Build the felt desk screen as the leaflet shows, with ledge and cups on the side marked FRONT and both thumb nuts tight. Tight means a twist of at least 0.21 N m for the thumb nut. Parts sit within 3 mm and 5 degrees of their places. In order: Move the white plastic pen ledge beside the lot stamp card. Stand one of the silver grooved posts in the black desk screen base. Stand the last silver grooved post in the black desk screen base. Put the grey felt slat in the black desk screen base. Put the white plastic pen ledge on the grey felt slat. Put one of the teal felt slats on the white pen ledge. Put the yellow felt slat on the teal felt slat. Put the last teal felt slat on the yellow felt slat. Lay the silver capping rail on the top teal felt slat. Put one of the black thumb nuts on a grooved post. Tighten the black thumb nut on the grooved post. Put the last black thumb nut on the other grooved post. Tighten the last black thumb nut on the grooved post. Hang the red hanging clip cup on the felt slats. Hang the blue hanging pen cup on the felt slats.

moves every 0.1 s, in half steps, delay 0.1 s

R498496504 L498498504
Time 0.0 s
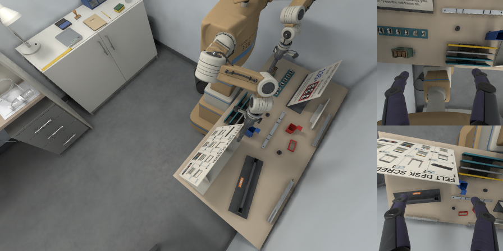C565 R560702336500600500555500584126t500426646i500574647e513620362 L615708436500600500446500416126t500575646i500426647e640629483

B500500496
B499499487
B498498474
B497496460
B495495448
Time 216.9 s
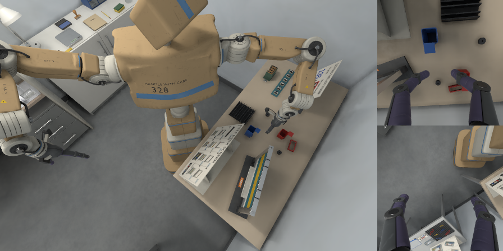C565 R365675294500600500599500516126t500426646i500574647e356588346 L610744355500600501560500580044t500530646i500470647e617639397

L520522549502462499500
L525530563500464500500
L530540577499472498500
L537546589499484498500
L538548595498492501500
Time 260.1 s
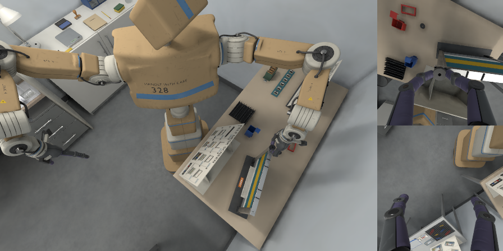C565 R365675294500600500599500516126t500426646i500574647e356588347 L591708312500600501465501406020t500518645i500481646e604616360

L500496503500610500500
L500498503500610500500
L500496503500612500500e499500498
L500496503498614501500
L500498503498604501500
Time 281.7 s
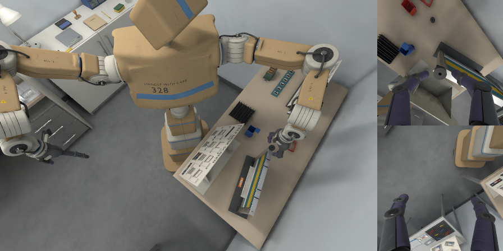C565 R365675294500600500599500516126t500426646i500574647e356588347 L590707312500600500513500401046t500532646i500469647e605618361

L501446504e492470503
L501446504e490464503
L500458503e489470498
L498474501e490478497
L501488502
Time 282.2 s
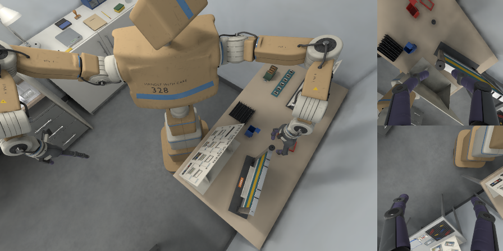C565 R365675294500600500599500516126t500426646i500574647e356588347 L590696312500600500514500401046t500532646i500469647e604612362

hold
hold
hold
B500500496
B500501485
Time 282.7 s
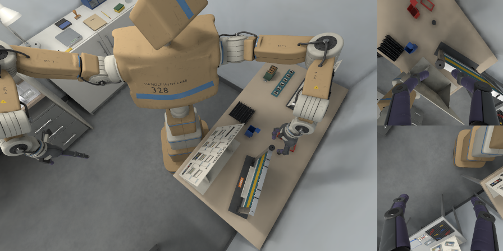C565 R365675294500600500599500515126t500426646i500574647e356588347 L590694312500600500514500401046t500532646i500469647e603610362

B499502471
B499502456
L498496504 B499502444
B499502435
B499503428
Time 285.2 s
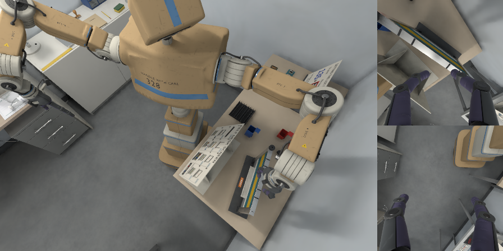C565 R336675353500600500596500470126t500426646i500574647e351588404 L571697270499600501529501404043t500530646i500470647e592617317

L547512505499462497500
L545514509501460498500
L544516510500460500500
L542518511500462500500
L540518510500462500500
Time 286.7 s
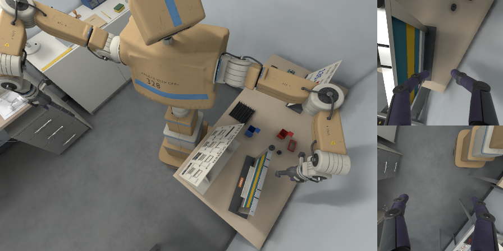C565 R336675353500600500596500470126t500426646i500574647e352588404 L602714279498600500598502478043t500530646i500470647e604629329

L520532534500462500500
L521532536500462500500
L521534536500462500500
L520532534498462499500
L520532534499462497500
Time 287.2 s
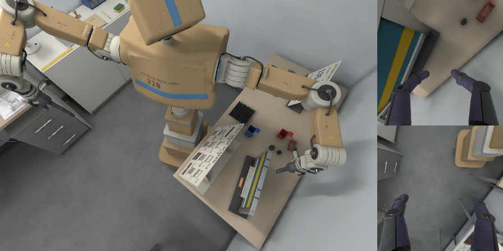C565 R336675353500600500596500470126t500426646i500574647e351588404 L608725288499600500598501517043t500530646i500470647e609636338

L519534536500462500500
L520532534500462500500
L522532535500462500500e508504518
L520532534500462500500e508502515
L519532536500462500500e508502515
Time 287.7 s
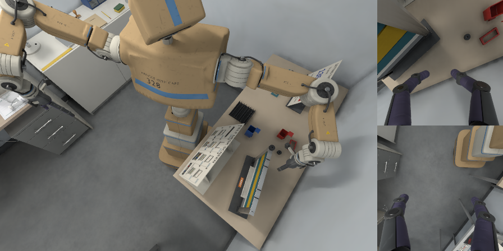C565 R336675353500600500596500470126t500426646i500574647e351587404 L614735297499600500586501551043t500530646i500470647e611638343

L520532534500460500500e506500515
L520530534498462499500e506500510
L520530534498462499500e504500509
L519530533500462500500e503500504
L519530533500460500500e502500501
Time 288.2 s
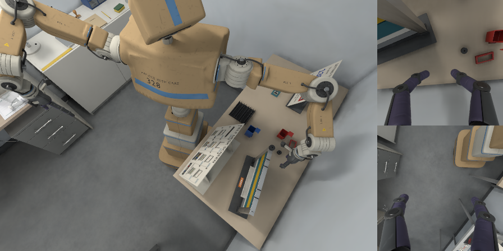C565 R336675353500600500596500470126t500426646i500574647e351588404 L620744305499600500562500578043t500530646i500470647e612638346

L520530531498462499500e503502499
L520530531498462499500e501502498
L519530533500462500500e499502493
L519530536500460500500e499504490
L520532534500462500500
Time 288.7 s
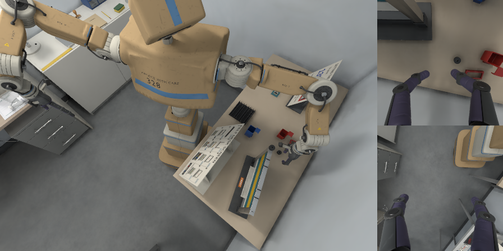C565 R336675353500600500596500470126t500426646i500574647e351588404 L625753314499600501530500595043t500530646i500470647e611639345

L520532534498462499500
L520532534499462497500
L520532534498462499500
L520532534500462500500e492524489
L518526530500466500500e494524494
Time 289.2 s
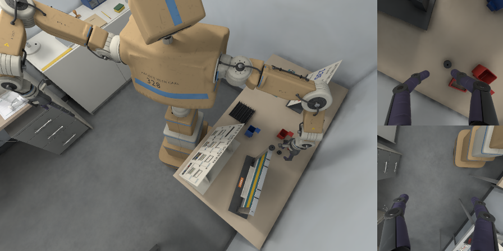C565 R336675353500600500596500470126t500426646i500574647e352588404 L631763322500600501495499600044t500530646i500470647e610643341

L514520524498474499500e495520502
L509512516498484499500
L504506514500490500500
hold
L500498504
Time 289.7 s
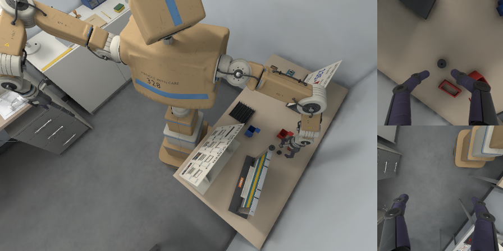C565 R336675353500600500596500470126t500426646i500574647e351588404 L633767325499600500480500598044t500530646i500470647e609646340

hold
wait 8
L500516504499506497500
L499538506499512497500
L499546506500514500500
L502544505500512500500
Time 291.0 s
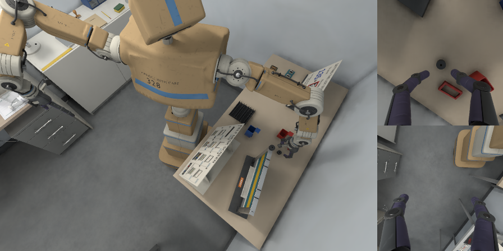C565 R336675353500600500596500470126t500426646i500574647e351588404 L633772326500600500486500599044t500530646i500470647e606653338

L500540504498508499500
L498536504
L498526504
L501516503
L501508503
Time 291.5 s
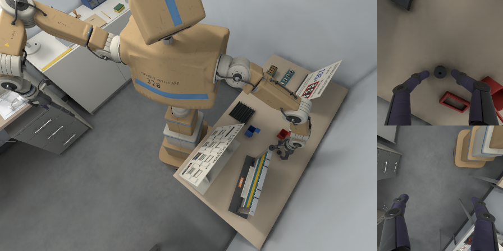C565 R336675353500600500596500470126t500426646i500574647e351588404 L633782327500600500491500600044t500530646i500470647e602664338

hold
hold
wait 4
Lt500495500i500505500
hold
Lt500494500
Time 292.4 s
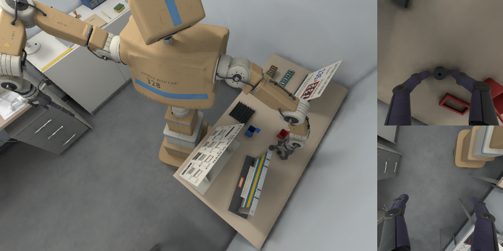C565 R336675353500600500596500470126t500426646i500574647e351588404 L633783327500600500491500600041t500529646i500472646e602665339

Lt500494500i500505500
Lt500494500i500505500
Lt500494499
Lt500494499i500505500
Lt500494500i500505500
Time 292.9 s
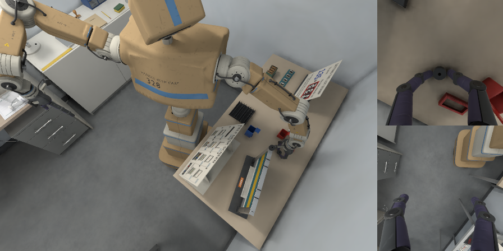C565 R336675353500600500596500470126t500426646i500574647e351588404 L633783327500600500491500600026t500521646i500478646e602665339

Lt500499500i500501500
Lt500495498i500509497
Lt500489495i500517493
Lt500485494i500522491
hold
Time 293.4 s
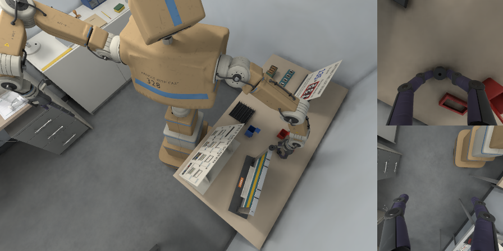C565 R336675353500600500596500470126t500426646i500574647e351588404 L633783327500600500491500600021t500519645i500481646e602665339

Li500521492
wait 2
L498478499
L497458496
L493446492501496498500
L485440478501492498500
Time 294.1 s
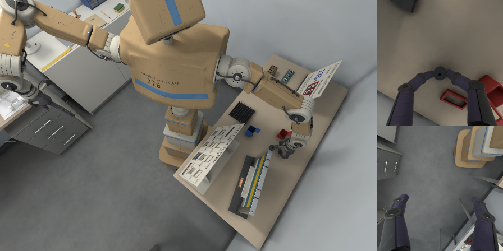C565 R336675353500600500596500470126t500426646i500574647e351588404 L633778326501600499491501600021t500519645i500481646e604659338

L473432458500488500500
L462424441501486503500
L456422433501484503500
L456424433502482501500
L457422432502482501500
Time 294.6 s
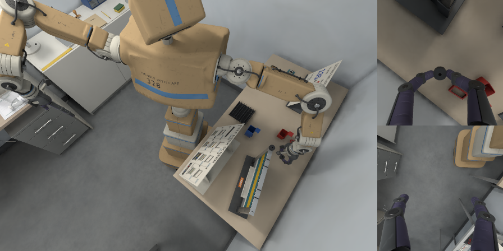C565 R336675353500600500596500470126t500426646i500574647e351588404 L623757310501600499477501597021t500519645i500481646e610641341

L459422432500482500500
L458422434500482500500
L456420431502482501500
L454422434502482501500
L450420437502480501500
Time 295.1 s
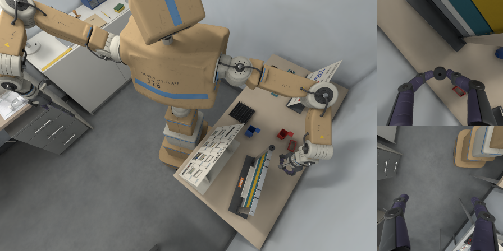C565 R336675353500600500596500470126t500426646i500574647e351588404 L612737292501600499462501592021t500519645i500481646e609638338

L447420442500480500500
L446422448500482500500
L450432457502486501500
L459448466502488501500e479490459
Re499498497 L463454468500488500500e477474463
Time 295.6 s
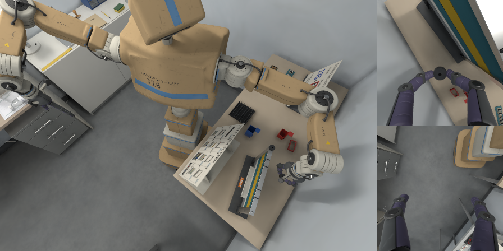C565 R336675353500600500596500470126t500426646i500574647e351588404 L600719279500600500449501586021t500519645i500481646e605636329

Re502500496 L460448465500488500500e471458457
L450434457500486500500e462446452
L440430447500482500500e449442443
L430440440500480500500e435448435
L423462436501482498500
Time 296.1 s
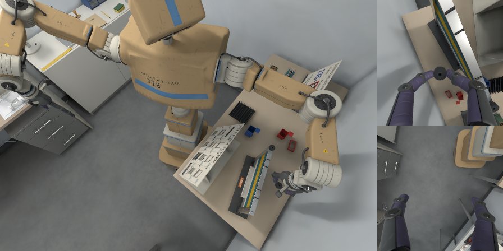C565 R336675353500600500596500470126t500426646i500574647e352588404 L586704266500600500437500578021t500519645i500481646e594623317

L415482434500482500500
L411496434500482500500
L412500436499484502500
L420502443497486501500
L436502454498488499500
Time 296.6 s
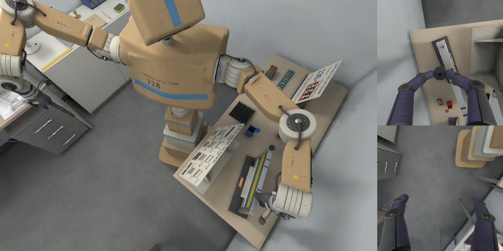C565 R336675352500600500596500470126t500426646i500574647e352588404 L563703248500600500425500567021t500519645i500481646e569623300

L455500466498490499500
L472498480
L488498493500498500500
hold
hold
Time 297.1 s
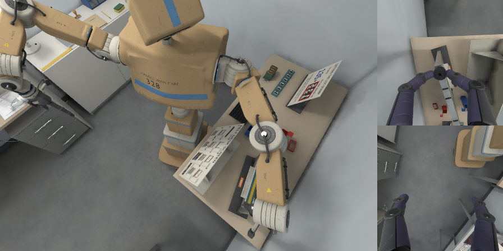C565 R336675353500600500596500470126t500426646i500574647e352588404 L556703242501600501422500563021t500519645i500481646e553626295

L502500505498500499500
hold
hold
hold
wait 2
L503498511
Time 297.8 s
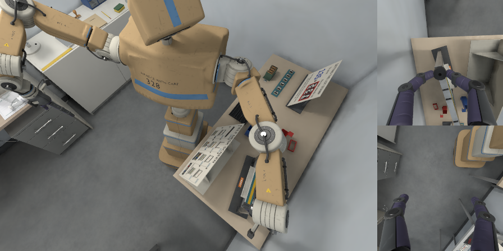C565 R336675353500600500596500470126t500426646i500574647e352588404 L556703241501600500422501563021t500519645i500481646e554626295

hold
hold
hold
hold
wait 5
L503498506499500502500
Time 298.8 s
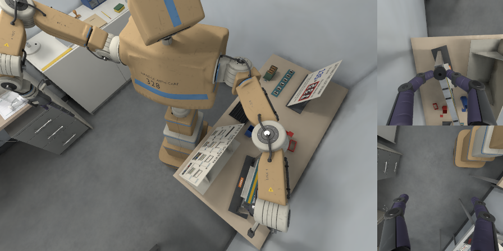C565 R336675353500600500596500470126t500426646i500574647e352588404 L556703242501600500422501563021t500519645i500481646e555625295

L503500506
L505504507
L507504508
L507504508
L505502507499500502500
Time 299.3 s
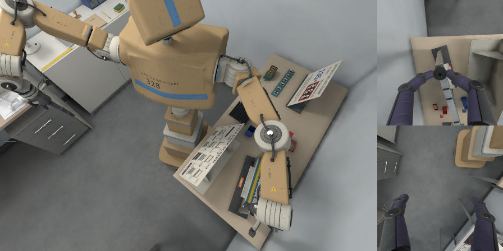C565 R336675353500600500596500470126t500426646i500574647e352588404 L557704242500600500422500563021t500519645i500481646e558626296

L503502506
L502504505
L499506506
L499506506
L500504504
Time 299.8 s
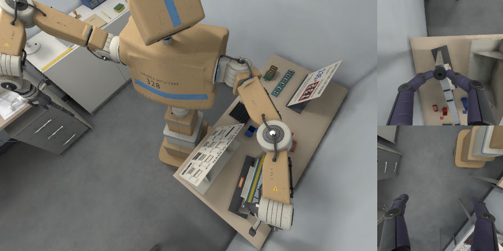C565 R336675353500600500596500470126t500426646i500574647e352588404 L557706243500600499422500563021t500519645i500481646e559627296

L502504505
hold
hold
hold
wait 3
L502500505500544500500t500477489i500532484e493494501
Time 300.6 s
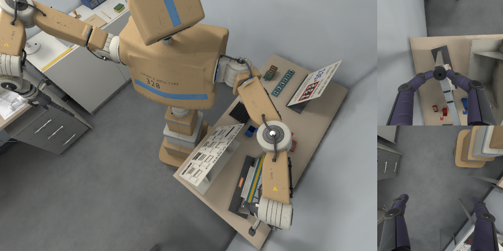C565 R336675353500600500596500470126t500426646i500574647e352588404 L558707243500600499422500563021t500519645i500481646e559627296

L502500505500590500500t500468482i500543473
L500500504500608500500t500468482i500544472
L502498505500610500500
L502498505500612500500i500545472
L502498505500610500500
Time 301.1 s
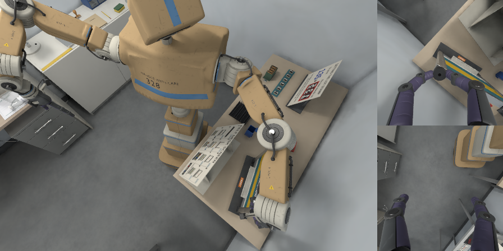C565 R336675353500600500596500470126t500426646i500574647e351587404 L558707243500600500505500600020t500518645i500481645e560623297

L500498504500610500500e495502497
L500498504500608500500
L502498505500608500500e490506497
L502498505498608499500e492508498
L503498504500612500500
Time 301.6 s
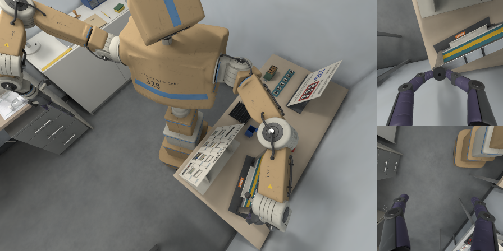C565 R336675353500600500596500470126t500426646i500574647e352588404 L558707243500600500587500549020t500518645i500481645e560623297

L502498505500610500500e490504497
L500498504500610500500
L500498504498612499500e495508497
L500498504498612499500
L502498505500612500500e490504497
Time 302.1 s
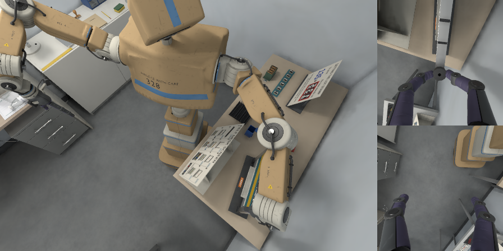C565 R336675353500600500596500470126t500426646i500574647e352588404 L557707242500600500587500450020t500518645i500481645e560623297

L502498505500610500500e488508496
L502498505500610500500
L502498505500610500500e495502497
L502498505498608499500e492506498
L502498505497610501500
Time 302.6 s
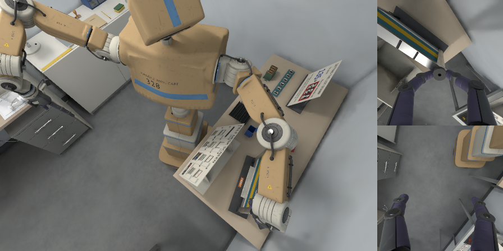C565 R336675353500600500596500470126t500426646i500574647e352588404 L557707242500600500503500400020t500518645i500481645e560623297

L502498505500610500500e495502497
L502498505500612500500e491510495
L500498504500610500500
L500498504498612499500e496504498
L500498504497612501500
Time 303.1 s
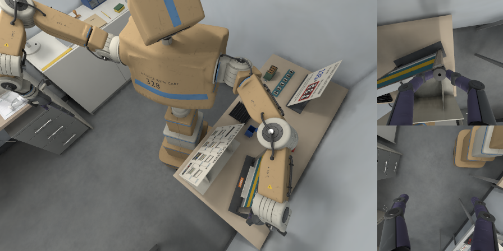C565 R336675353500600500596500470126t500426646i500574647e352588404 L557707243500600500416500445020t500518645i500481645e560622297

L502498505499610502500e494502499
L502498505500602500500
L500498504500564500500
L501496503500526500500
hold
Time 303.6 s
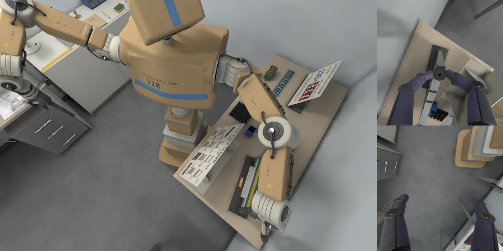C565 R336675353500600500596500470126t500426646i500574647e352588404 L557707243500600500401500512020t500518645i500481645e560621297

hold
L500498504
L500498504499500502500
hold
hold
hold
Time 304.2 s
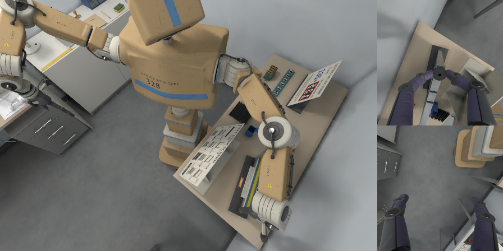C565 R336675353500600500596500470126t500426646i500574647e352588404 L557707243499600500401499512020t500518645i500481645e560621297

hold
hold
hold
L501496503
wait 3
Lt500483493i500526489
Lt500501500i500501500
Lt500502500i500498500
Lt500504500i500496500
Lt500505500i500494500
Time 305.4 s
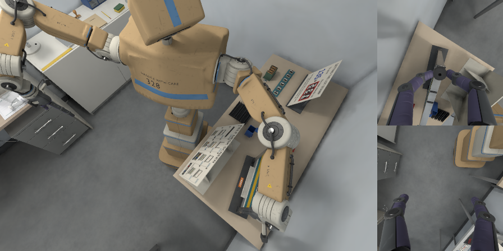C565 R336675353500600500596500470126t500426646i500574647e352588404 L557707242499600500401499512025t500521645i500479646e560621297

Lt500507500i500494500
Lt500505501
hold
hold
hold
L500496504500476500500i500500501
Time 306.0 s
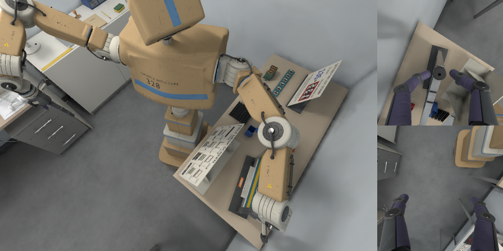C565 R336675353500600500596500470126t500426646i500574647e352588404 L557707242499600500401499512038t500527646i500473646e560621297

L500494504500432500500
L503494504500402500500
L503496504500392500500e481526494
L500498504502394501500
L501500507502390501500e487516495
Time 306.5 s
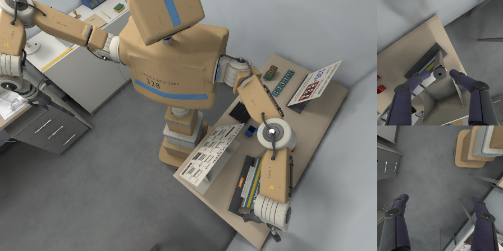C565 R336675353500600500596500470126t500426646i500574647e352588404 L558706242499600499418499443038t500527646i500473647e558625296

L501498507501392498500e494500499
L501496507501392498500
L499496506500392500500e490506497
L500498504500388500500e492500498
L502498505502390501500
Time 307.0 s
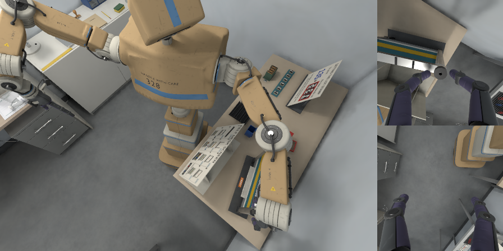C565 R336675353500600500596500470126t500426646i500574647e352588404 L557706242500600500504500400038t500527646i500473647e558625296

L500498504502390501500e489504494
L500498504500392500500
L499496506500392500500e498498499
L501498507500392500500
L502498505500392500500e492504498
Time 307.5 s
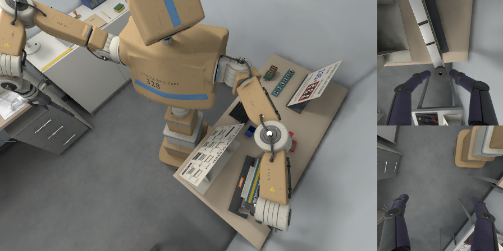C565 R336675353500600500596500470126t500426646i500574647e351587404 L557706242500600500587500451038t500527646i500473647e558626296

L502498505500390500500e494502499
L499496506500392500500e494500499
L499498506499390502500e494504499
Re498502495 L502498505501390503500e492502498
L503498506502390501500e492502498
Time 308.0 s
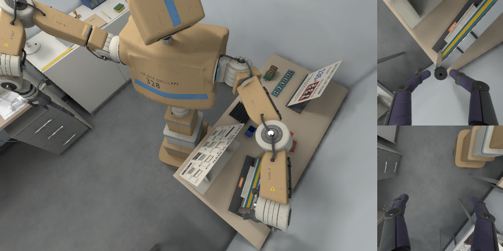C565 R336675353500600500596500470126t500426646i500574647e351587404 L557706242500600499592500539038t500527646i500473647e558626296

L501498507500390500500e494506499
Re502498492 L500494504500390500500e494500499
L502500505502388501500
L502500505500390500500e491508500
L500498504500392500500e499500497
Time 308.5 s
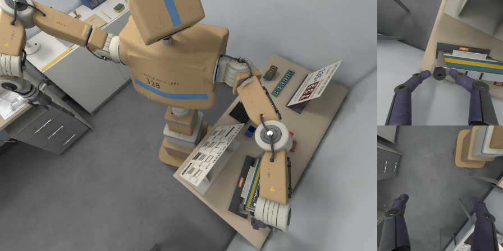C565 R336675353500600500596500470126t500426646i500574647e351588404 L558706242499600500515500599038t500527646i500473647e557626296

L501502507500414500500
L502500505500458500500
hold
L500498504500500500500
L499498506
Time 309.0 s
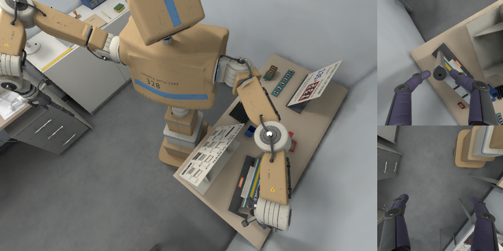C565 R336675353500600500596500470126t500426646i500574647e351588404 L558707242500600500458500591038t500527646i500473647e557627296

hold
hold
hold
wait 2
Lt500489500i500512500
Lt500492498i500513497
